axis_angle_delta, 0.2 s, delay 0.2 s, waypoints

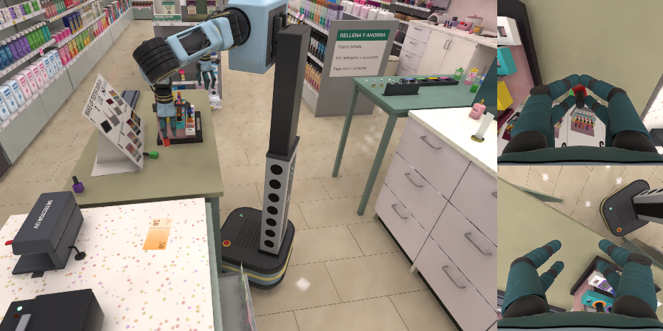R 402 -244 1035, 1 0 -100, -86 51 -1, 52, tips 18 -34 131, 19 34 131, -19 34 131, -19 -34 131. L 303 277 1028, 0 1 -100, -51 86 0, 0, tips 18 6 131, 19 -7 130, -19 -13 131, -19 13 131. Base. Camera -334 1146 1610, 26 -77 -58, -94 -34 3

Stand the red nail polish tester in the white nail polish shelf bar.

right position: 0.1 0.0 -0.1; rotation: 0.24 -0.28 -0.93 0.2; gripper: 5.2; thumb: 0.0 0.0 0.0; index: 0.0 0.0 0.0; middle: 0.0 0.1 0.0; ring: 0.0 0.0 0.0
left position: -1.6 -10.2 5.0; rotation: 0.02 0.01 -1.00 7.7; thumb: 0.0 -0.2 -0.1; index: 0.0 0.4 -0.2; middle: 0.0 0.5 -0.2; ring: 0.0 -0.5 -0.2
base: 0.0 0.0 0.0
